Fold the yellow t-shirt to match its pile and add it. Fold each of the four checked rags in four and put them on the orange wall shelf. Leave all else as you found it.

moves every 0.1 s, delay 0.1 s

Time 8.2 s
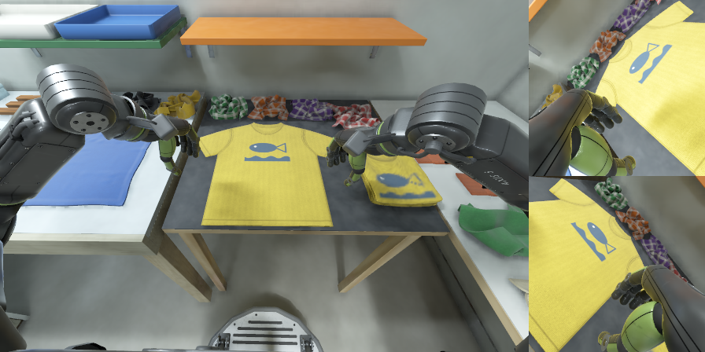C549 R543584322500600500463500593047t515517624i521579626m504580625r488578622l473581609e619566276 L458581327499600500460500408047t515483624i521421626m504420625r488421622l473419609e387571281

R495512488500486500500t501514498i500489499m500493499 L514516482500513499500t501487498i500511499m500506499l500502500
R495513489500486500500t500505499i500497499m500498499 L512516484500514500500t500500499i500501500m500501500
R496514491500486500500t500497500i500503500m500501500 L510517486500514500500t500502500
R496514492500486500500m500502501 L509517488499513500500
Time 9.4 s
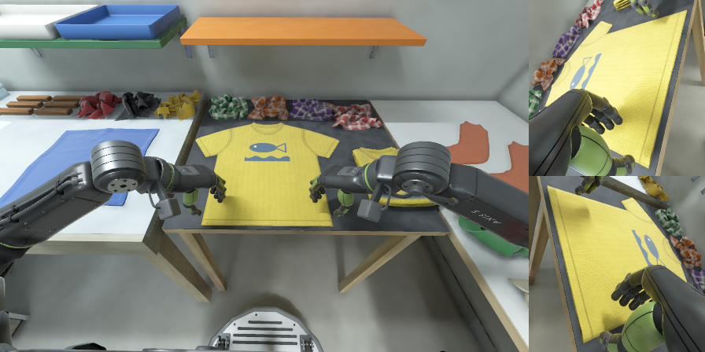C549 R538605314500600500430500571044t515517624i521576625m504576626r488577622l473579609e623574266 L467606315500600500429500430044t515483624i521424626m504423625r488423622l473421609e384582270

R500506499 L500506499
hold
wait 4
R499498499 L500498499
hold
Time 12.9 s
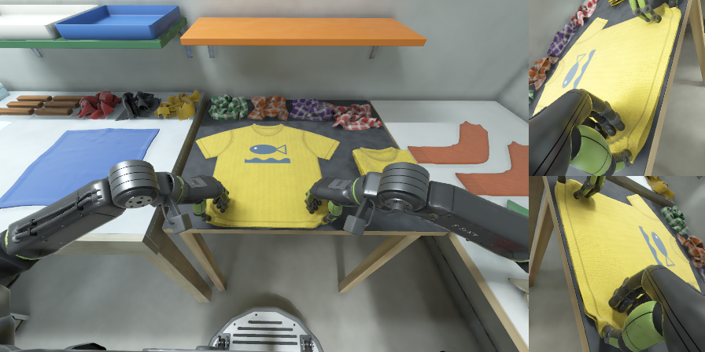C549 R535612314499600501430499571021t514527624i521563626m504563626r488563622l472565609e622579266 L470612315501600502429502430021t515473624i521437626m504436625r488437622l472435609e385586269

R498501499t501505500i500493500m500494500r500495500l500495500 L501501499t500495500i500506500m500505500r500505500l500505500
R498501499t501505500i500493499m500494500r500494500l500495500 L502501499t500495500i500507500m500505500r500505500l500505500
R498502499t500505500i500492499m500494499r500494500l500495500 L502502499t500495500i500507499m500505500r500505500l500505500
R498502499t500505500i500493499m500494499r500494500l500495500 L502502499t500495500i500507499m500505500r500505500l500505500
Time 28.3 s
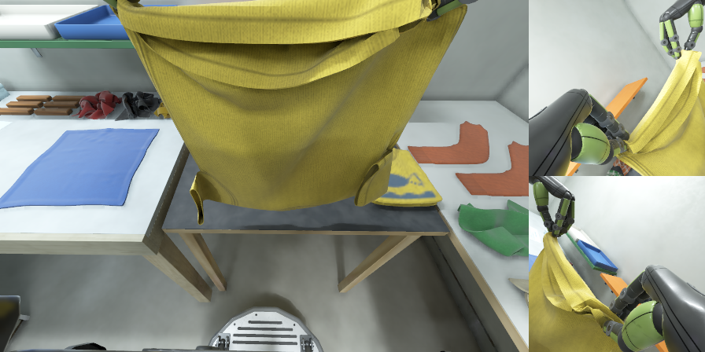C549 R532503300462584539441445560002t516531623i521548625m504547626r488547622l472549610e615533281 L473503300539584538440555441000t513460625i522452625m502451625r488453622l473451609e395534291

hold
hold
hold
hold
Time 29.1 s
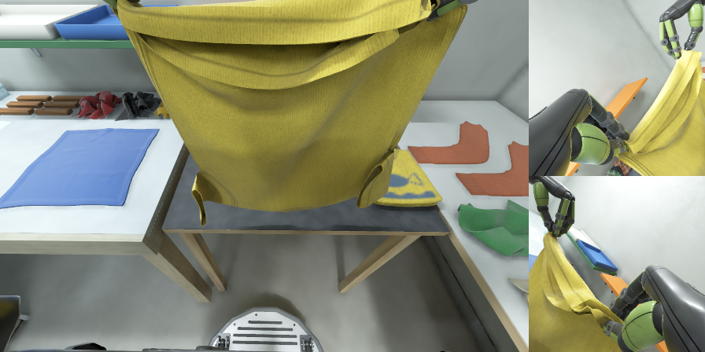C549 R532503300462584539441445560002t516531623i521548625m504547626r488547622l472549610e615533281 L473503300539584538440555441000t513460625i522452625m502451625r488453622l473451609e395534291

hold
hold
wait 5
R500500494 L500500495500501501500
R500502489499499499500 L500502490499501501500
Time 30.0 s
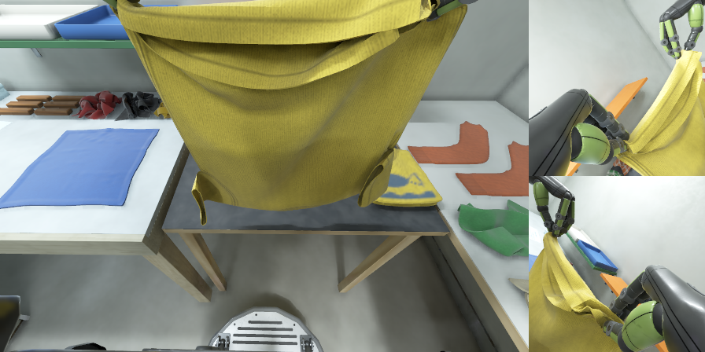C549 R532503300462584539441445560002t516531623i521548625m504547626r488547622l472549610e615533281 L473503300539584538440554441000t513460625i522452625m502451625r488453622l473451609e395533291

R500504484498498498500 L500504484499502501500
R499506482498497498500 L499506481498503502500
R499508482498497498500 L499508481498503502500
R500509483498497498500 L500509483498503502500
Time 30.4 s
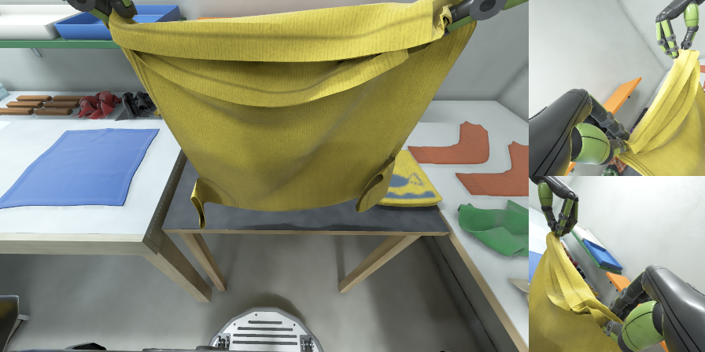C549 R532506293463586536438448559002t516531623i521548625m504547626r488547622l472549610e616532280 L473506294538586535437552442000t513460625i522452625m502451625r488453622l473451609e394533290

R500510485498497498500 L500510486498503502500
R500511488498497498500 L500510488498503502500
R499512491498497497500 L500511491498502503500
R499513493498497497500 L500513493498502503500
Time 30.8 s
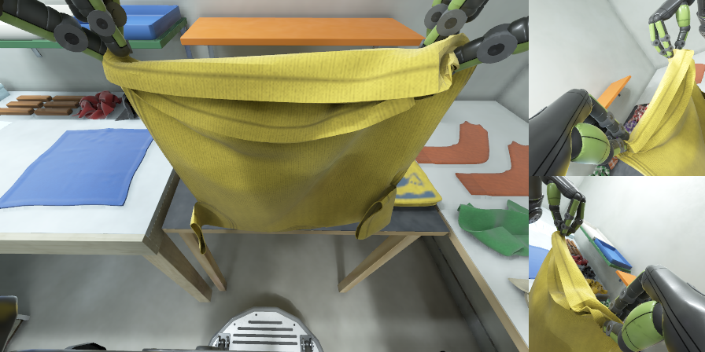C549 R532511287464588532434452558002t516531623i521548625m504547626r488547622l472549610e617534279 L473511288537588531433548444000t513460625i522452625m502451625r488453622l473451609e393534289

R499515495498498498500 L500516494498502502500
R500518496498499498500 L500518495498502502500
R500519496498499497500 L500518496498502503500
R500518497498498498500 L500518497498502502500
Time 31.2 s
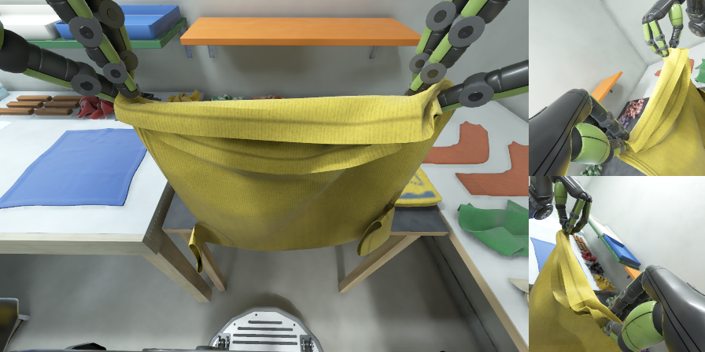C549 R532519285467590528431457557002t516531623i521548625m504547626r488547622l472549610e619538278 L473519286534590527429543444000t513460625i522452625m502451625r488453622l473451609e391538288

R499515499498499498500 L500515499498501502500
R499512501 L500512502
R500508508500502499500e504505496 L500509508500498500500
R501506515501503500500 L500506515501496499500
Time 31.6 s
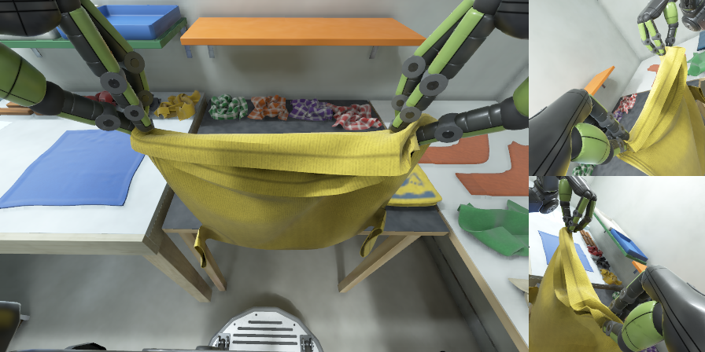C549 R532525285468591526430459558002t516531623i521548625m504547626r488547622l472549610e620541277 L473525286532591525428541444000t513460625i522452625m502451625r488453622l473451609e390543288

R500505522501504501500 L500505522501496499500
R500505527501504501500 L500505527501496499500
R501505530501504501500 L500506530501496500500
R501505530501504501500 L500506530501496499500
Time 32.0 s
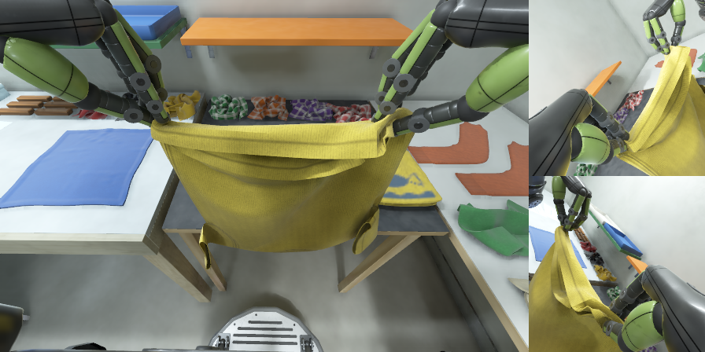C549 R532528297469590529434457562002t516531623i521548625m504547626r488547622l472549610e620546277 L473528298532590529432543440000t513460625i522452625m502451625r488453622l473451609e390548288

R500506527501504501500 L500506527500496499500
R500508524500503500500 L500508524500497500500
R500510523500503499500 L500510522500497501500
R500511523500503500500 L500512522500497501500
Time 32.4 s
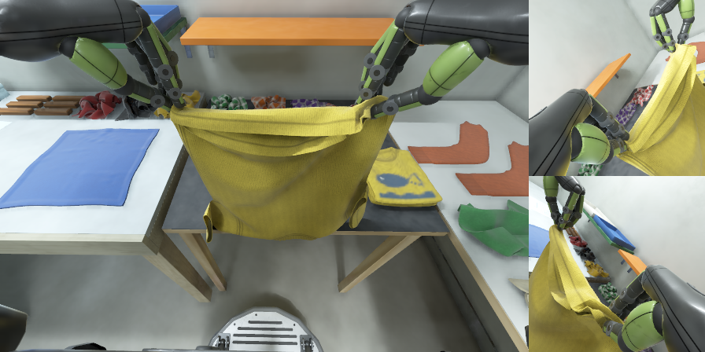C549 R532532309470590531437457565002t516531623i521548625m504547626r488547622l472549610e619550279 L473532310530591530435543437000t513460625i522452625m502451625r488453622l473451609e390553288

R500513522500503500500 L500513523500497500500e503516502
R501514522499503499500 L501514523500497500500
R500515523499503499500 L501515522500497501500
R500516523500503499500 L500517522500497501500
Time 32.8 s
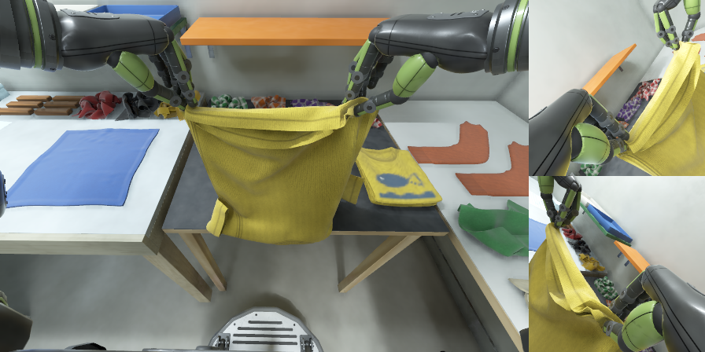C549 R532537318472591531439458567002t516531623i521548625m504547626r488547622l472549610e618555280 L473537319529591530438542434000t513460625i522452625m502451625r488453622l473451609e391559289

R500517522500503500500 L500518522500497500500
R500518522500503500500 L500518522500497500500
R500519522500503499500 L500519522499497501500
R501519522500503499500 L500519522499497501500
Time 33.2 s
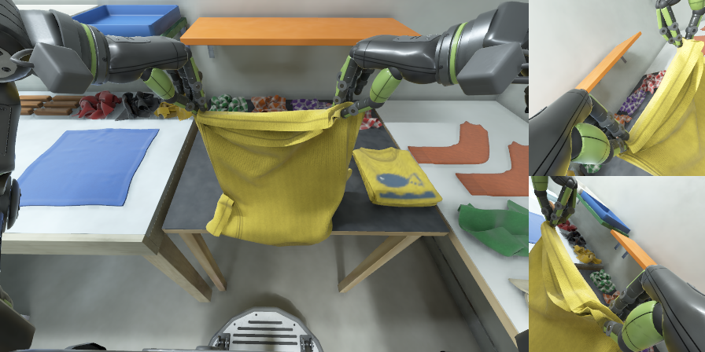C549 R532546329474591531442459571002t515531623i521548625m504547626r488547622l472549610e617560280 L473546330526592530440540431000t513460625i522451625m502451625r488453622l473451609e392565288

R501519522499503499500 L500520522500497501500
R500520522499503500500 L500520522500497500500
R500520522500503500500 L500520522500497500500
R500520522500503499500 L500520522500497501500
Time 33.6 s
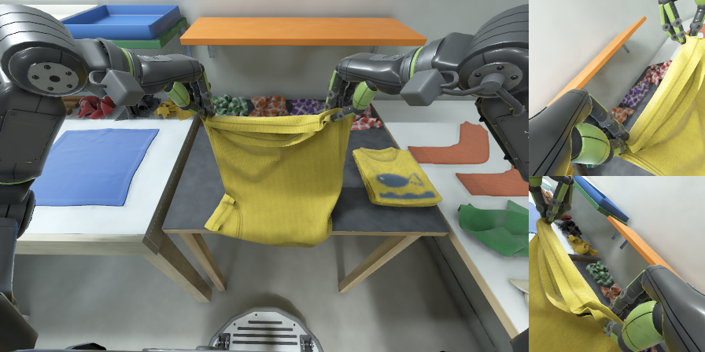C549 R533555340476592531445461573002t515531623i521548625m504547626r488547622l472549610e615565281 L473555340525592530443539428000t513460625i522451625m502451625r488453622l473451609e393570288

R500519521500503499500 L501520521500497501500
R501519521500503499500 L501519521500497501500
R501519521500503500500 L500518521500497501500
R500518521499503500500 L500518520499497500500
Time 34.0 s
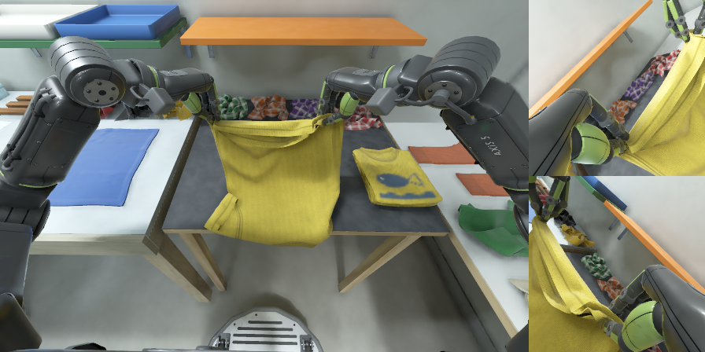C549 R533563348478592531447462576002t515530623i521548625m504547626r488547622l472549610e613569282 L473563349522593531445538426000t513460625i522451625m502451625r488453622l473451609e396574289

R500517520499503499500 L500518520499497501500
R500517520498503498500 L500517520499497501500
R500517520498503498500 L500517520498497502500
R500516520498502498500 L501517520497498502500
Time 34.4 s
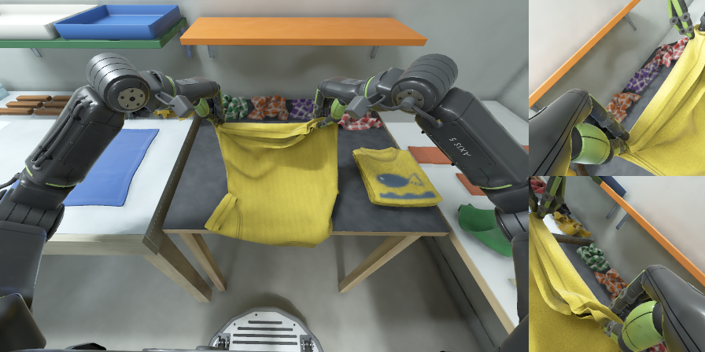C549 R533572358481594529450465579002t515530623i521548625m504547626r488547622l472549610e609571285 L473572359519594529448535422000t513460625i522451625m502451625r488453622l473451609e399577290

R500516520497502499500 L501516520497498502500
R500517520497502499500 L501516520498498501500
R500517520498502498500 L500517520498498502500
R500516520498502498500 L500517519498498502500
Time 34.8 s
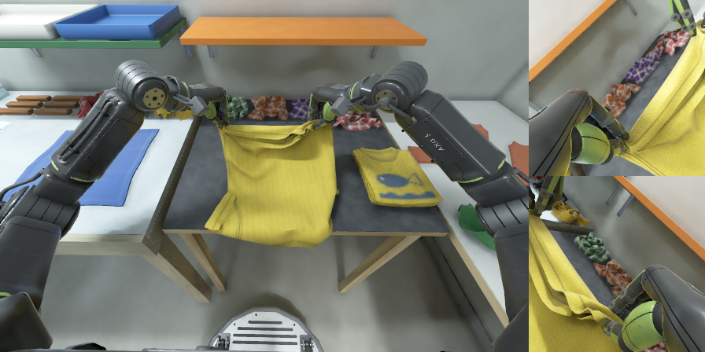C549 R533580367484595526451470582002t515530623i521548625m504547626r488547622l472549610e605573288 L474580368516596525449530419000t513460625i522451625m502451625r488453622l473451609e403578293

R501516520497502498500 L500516519498498502500
R500516519497502498500 L500517519497498502500
R500517519498502499500 L500516519497498502500
R500517519498503499500 L500516519498497501500
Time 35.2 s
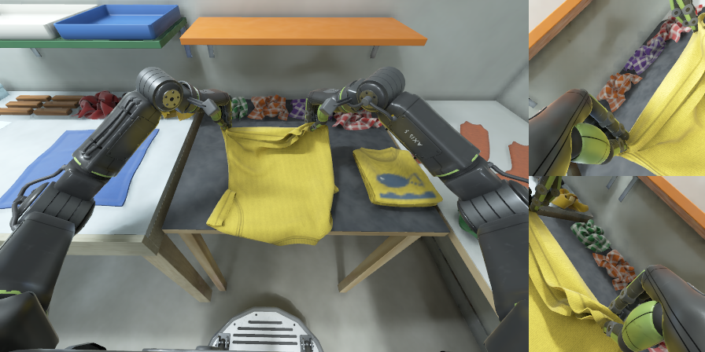C549 R533587375487597522452474584002t515530623i521548625m504547626r488547622l472549610e600574292 L474587376513597521450525417000t513460625i522451625m502451625r488453622l473451609e409579296

R500517518497503498500 L501516519498497502500
R500516518497502498500 L501517518498498502500
R501516519498502498500 L500516518498498502500
R500516518498502498500 L500517517498498502500
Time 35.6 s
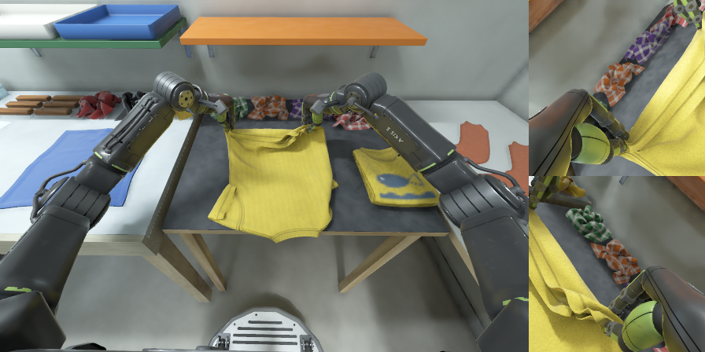C549 R533595383490598518455479587002t515530623i521548625m504547626r488547622l472549610e593574296 L474595384510598518453521414000t513460625i522451625m502451625r488453622l473451609e415579299

R500513514498502499500 L500513514498498501500
R500509509499501499500 L500508510
R500504504 L500503504
L500500500500500501500
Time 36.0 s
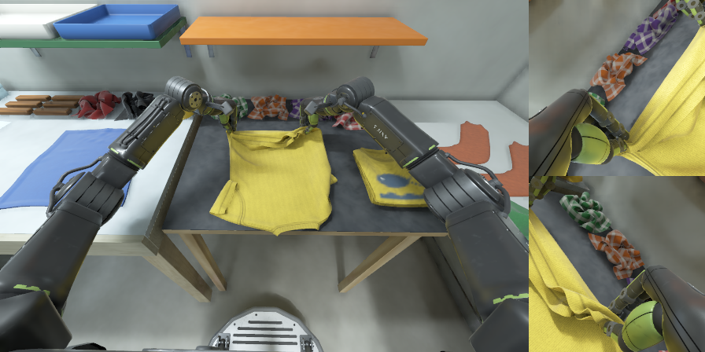C549 R533600389492598516456482588002t515530624i521548625m504547626r488547622l472549610e589574298 L474600390508598515454517413000t513460625i522451625m502451625r488453622l473451609e419579301

R500498499500501500500
hold
hold
hold
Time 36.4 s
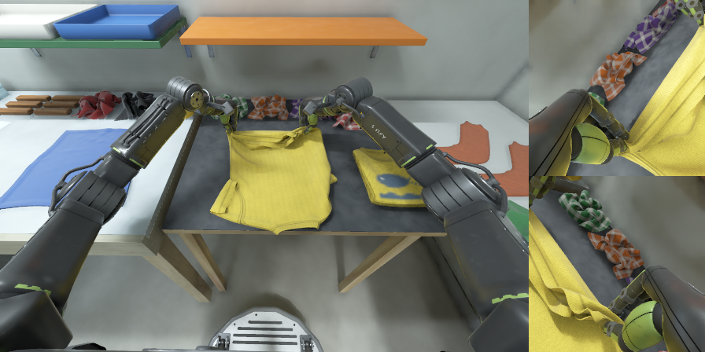C549 R533600389492598516457482588002t515530624i521548625m504547626r488547622l472549610e589574298 L474600390508599515454517413000t513460625i522451625m502451625r488453622l473451609e419579301

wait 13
R500499499 L499499499
R499501500499499499500 L499501501
R497504502498499499500 L498503503499500501500
R494506504497498499500e493487507 L497506505497501502500
R493508505496498498500e495474509 L497508507496502502500
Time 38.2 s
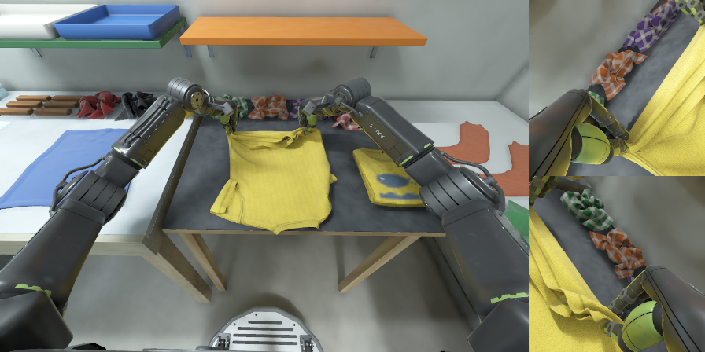C549 R532602390493599514455485588002t515530624i521547625m504547626r488547622l472549610e587572300 L473602391507599514454515413000t513460625i522451625m502451625r488453622l473451609e420578302

R488508503496497498500e494464511 L497508506497502502500
R490508502497497499500e494456510 L497506505497501502500
R502503505498500499500e494457507 L497506505497501502500
R508499505e495474504 L496507506497501502500
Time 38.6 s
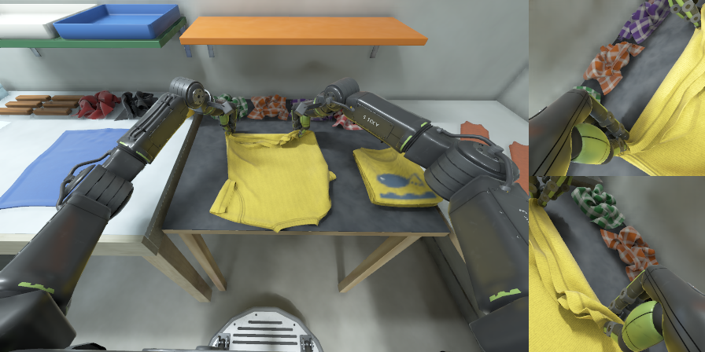C549 R529606392496600508451491587002t515530624i521547625m504547625r488547622l472549610e585555303 L472606394504600508451509413000t513460625i522451625m502451625r488453622l473451609e424576304

R505499501500501500500e497494502 L497508505497501502500
L498503503
hold
hold
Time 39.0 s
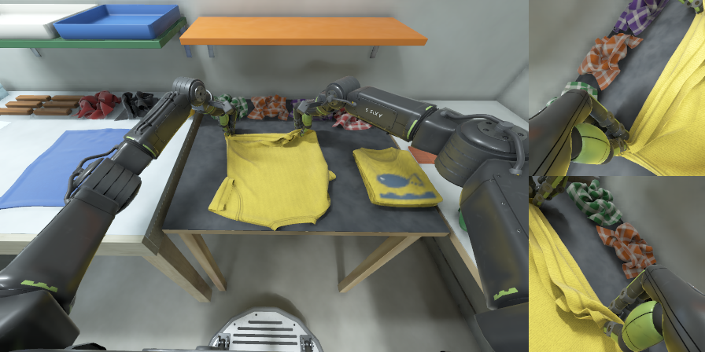C549 R531606393496600508453491588002t515530624i521547625m504547625r488547622l472549610e585552303 L471608396502600504450505414000t513460625i522451625m502451625r488453622l473451609e427574305

hold
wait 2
R500499498
hold
R501499498
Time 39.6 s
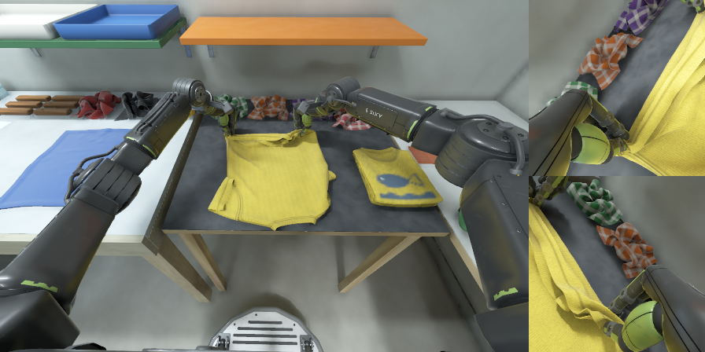C549 R531606393496600508453491588002t515530624i521547625m504547625r488547622l472549610e585552303 L471608396502600505450505413000t513460625i522451625m502451625r488453622l473451609e427574305

hold
hold
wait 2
Rt504532487i498483491m501492495r499502500l499502500 L500499499500501500500t506465482i497518491m503509495r500498500l499498500
R500499499t502517495i500500499m500506499r499507500l497511501 L500499500t504485493i498502498m501496499r500493500l498490501
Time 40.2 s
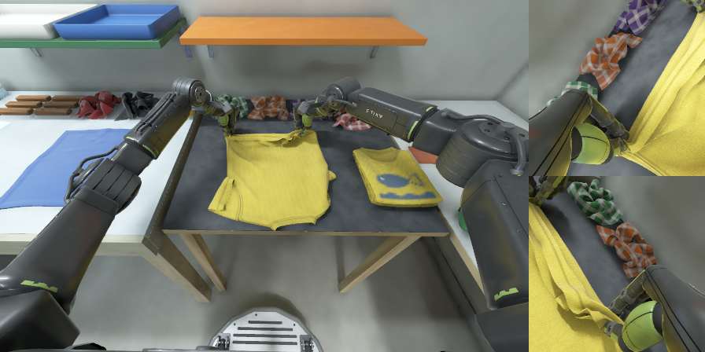C549 R531606393496600508453491588002t515530624i521547625m503547625r488547622l472549610e586552303 L471609396502600505450505414000t513459625i522451625m503450626r488453622l473450609e427574305

R499499500500501499500t500495500i501522502m500520501r499524501l498525501e495495502 Lt503512499i500482501m501483500r499476501l498477501
Rt500484501i500527500m501527500r500524500l500524500e494494503 L499499500499500500500t502525500i500474500m501479500r499473501l500476500
Rt500480502i499525499m502523500 Lt502529501i500475499m501477500r501482500
R500499498t500488501i499514499m501513499r501509499l501509499 Lt500518501i499486499m501486500r501491499l501491499
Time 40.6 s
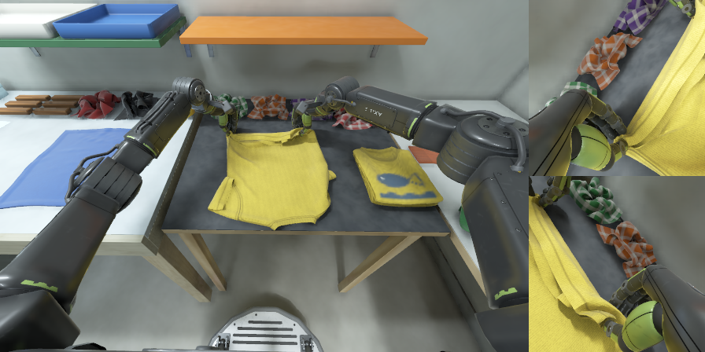C549 R531606393497600508453492588032t515523624i521570626m503569626r487570622l471573610e585550304 L470608397502600504449504414028t515474624i522431626m504432626r487429623l471428610e428573306

Rt500497500i500504500r501507500l502506499 Lt500505500i500496500m500494500r501495499l501494499
Rm500501500 Lr500496499
Li500501500
hold
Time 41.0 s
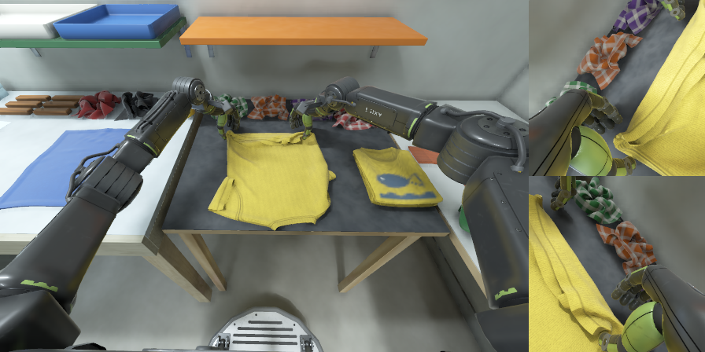C549 R531606393497600508453492588047t515516624i521578625m504578625r488578622l473580609e585551304 L470609396502600504449504414046t515484624i521423625m504422626r488422621l472420609e428573306

hold
L500498498
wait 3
R500498498 L500499498
R499498496 L500499496 B502500500
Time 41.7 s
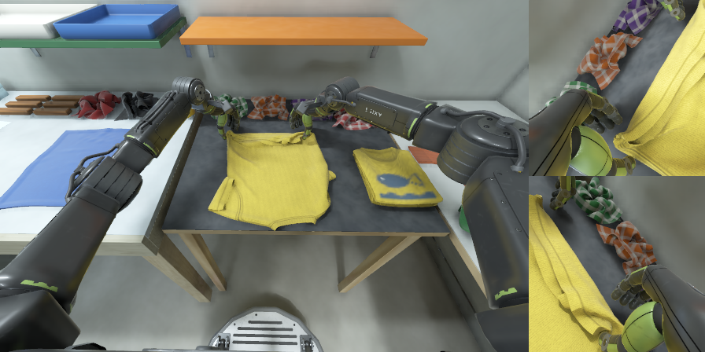C549 R531606393497600508453492588047t515516624i521577625m504578625r488578622l473580609e585551304 L471608396502600504449504414046t515484624i521423625m504422626r488422621l472420609e428574305

R500499493 L500499493 B505500500
R500499491 L499499492 B508500500
R500499490 L500500490 B510500500
R499499488 L500499487 B512500500
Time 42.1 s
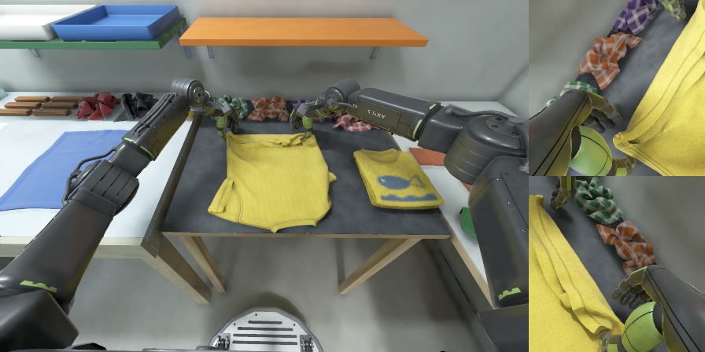C549 R531606390497600508453492588047t515516624i521577625m504578625r488578622l473580609e588550303 L470608393502600504449504414046t515484624i521423625m504422626r488422621l472420609e425576304

R499498485 L499499485 B514500500
R499498484 L500499484 B515500500
R500499484 L500499484 B515500500
R499499484 L500498484 B515500500
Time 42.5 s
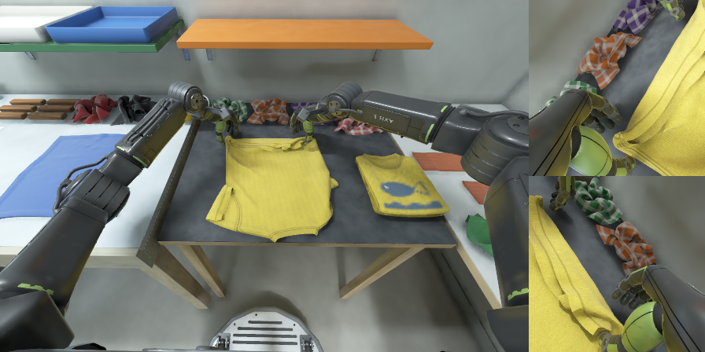C549 R531606384497600508453491588047t515516624i521577625m504578625r488578622l473580609e593548300 L470608387502600504449504414046t515484624i521423625m504422626r488422621l472420609e420579301

R500498484 L499498484e488502494 B515500500
R499498484 L499499485 B514500500
R500499486 L500499487 B512500500
R499499487 L500499488 B511500500
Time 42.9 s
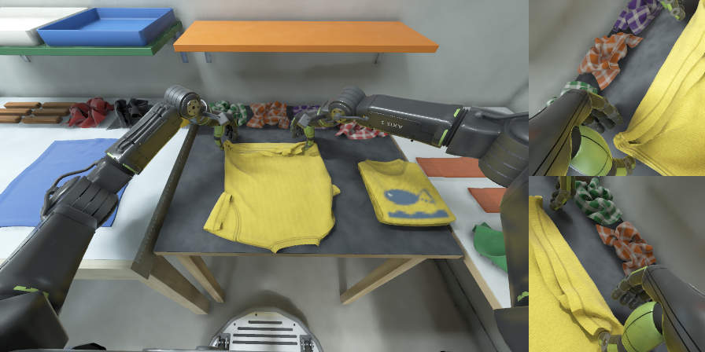C549 R531606378497600508453491588047t515516624i521577625m504578625r488578622l473580609e597546298 L470609381502600504449504414046t515484624i521423625m504422626r488422621l472420609e415580298

R500499489 L500498489 B509500500
R500499492 L500499492 B507500500
R500499495 L500499495 B504500500
R500498497
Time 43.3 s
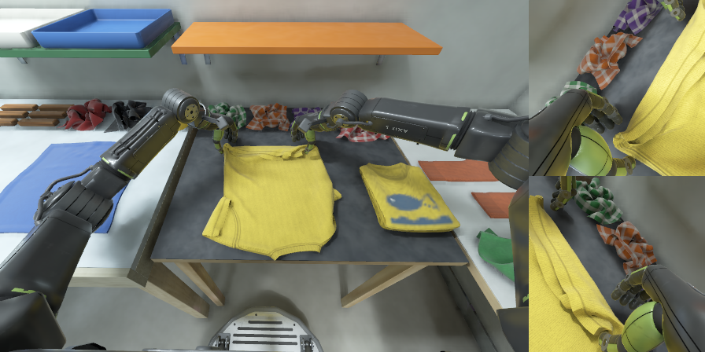C549 R531606374497600508453491588047t515516624i521577625m504578625r488578622l473580609e599546296 L470608378502600504449504414046t515484624i521423625m504422626r488422621l472420609e413581296

hold
hold
L500499499
hold
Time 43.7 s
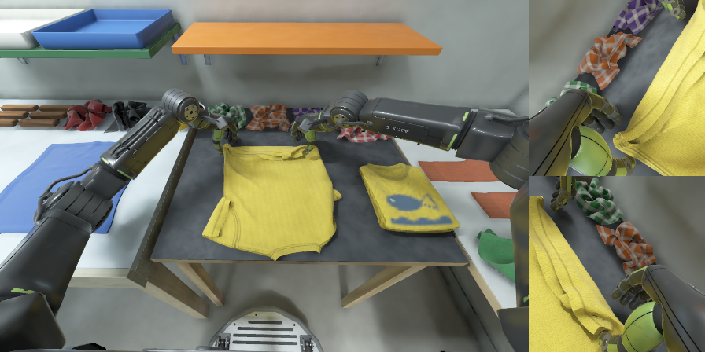C549 R531606375497600508453491588047t515516624i521577625m504578625r488578622l473580609e599546297 L470608378502600504449504414046t515484624i521423625m504422626r488422621l472420609e413581297

hold
hold
R500498497501502500500t500506500i500494500m500494500r500495500l500494500 L500497499502497499500t500495500i500505500m500506500r500506500l500506500
R500496496502505501500i500490500m500490500l500490500 L500495498503494499500r500510500
R500495495504508501500i500495500m500495500r500494500l500495500 L500494498505491498500t500495500i500505500m500506500r500505500l500506500
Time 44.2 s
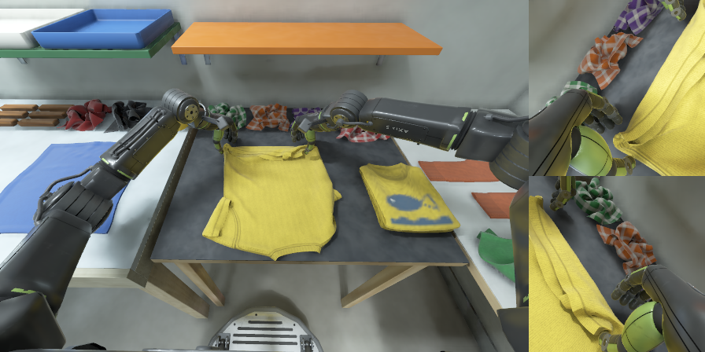C549 R531606374496599509456490589037t515520624i521572626m504572625r488574622l473575609e599546296 L470608378503600506453507412039t515481625i521427625m504427626r488427621l472424609e412582296

R499496494504510502500t500504500i500495500m500495500r500494500l500495500 L500493498506488498500t500495500i500505500m500506500r500505500l500506500
R498497493505510502500t500504500r500495500 L500494498507487498500t500496500i500505500
R499498493505510502500t500504500 L500496497507487498500t500496500
R499499493505511502500t500503499i500497499 L501498497507487498500t500494498i500503499m500502499
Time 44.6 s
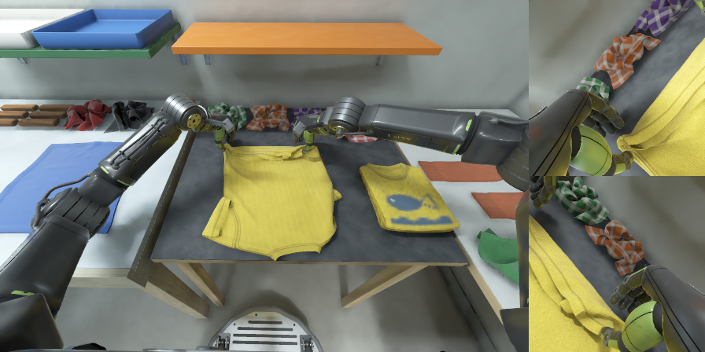C549 R530605372495598517471482594028t515524625i521567626m504568625r488568622l473570609e601547295 L470606378504599516470517406028t515476625i521432625m504432626r488432621l472430609e411585294

R499500494505511501500t500509498i500495499m500497499 L501499498506487498500t500499500i500501500m500500499
R498502494506511501500t500501500i500501500m499500500 L502500498506487499500t500499500
R497503494506511501500i500502501m500501500 L502501498507487499500t500501501
R498504494506510501500 L502502497506488500500
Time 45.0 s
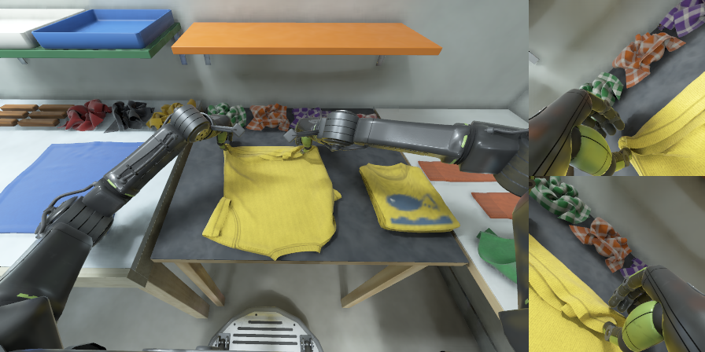C549 R529606370497596526487474596024t515528624i521566625m504567625r488568622l473570609e601551296 L471606377503596527490527404025t515474624i521433625m504433625r488432621l472430609e412589292

R499504496505508501500i500501500 L501503497505490500500m500500501
R499506498 L501502498503494500500
R499506499 L500504499
R500506499500501499500 L499504500
